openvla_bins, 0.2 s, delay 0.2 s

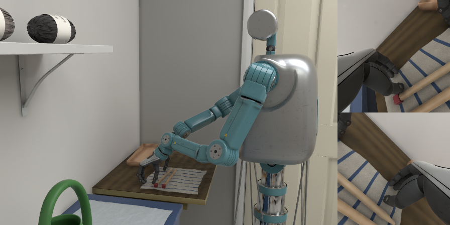R -42 276 1743, 0 99 17, -97 -5 24, 26, tips 15 26 124, 21 68 126, 4 67 125. L -89 307 1568, -1 98 18, 97 5 -24, 26, tips 15 -26 125, 21 -67 125, 4 -67 125. Base. Camera 600, 1 -98 -18

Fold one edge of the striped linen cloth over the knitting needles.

128 128 128 128 128 128 70 128 128 128 128 128 128 128 128 128 128 129 128 128 128 128 68 128 128 128 128 128 128 128 128 128 128 128 128
